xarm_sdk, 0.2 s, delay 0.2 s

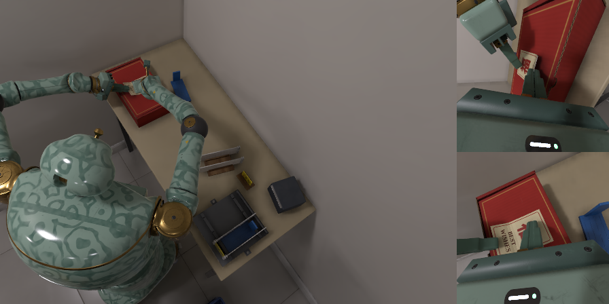R 683 69 98, 58 39 -71, 57 -82 1, 0. L 623 130 99, 47 -73 -50, -37 35 -86, 0. Base. Camera -103 -305 1250, 43 -5 -90, 20 -97 14
right.set_servo_cartesian([683.1, 69.1, 97.9, 179.3, -44.4, 35.0])
right.set_gripper_position(0)
left.set_servo_cartesian([623.3, 129.5, 98.9, -120.4, -6.2, -143.6])
left.set_gripper_position(0)
base.move(0.0, 0.0, 0.0)

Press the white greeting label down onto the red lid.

right.set_servo_cartesian([683.5, 69.5, 94.6, 179.3, -44.4, 35.1])
left.set_servo_cartesian([622.1, 128.8, 98.6, -120.5, -6.3, -143.7])
base.move(-0.1, 0.1, 0.0)
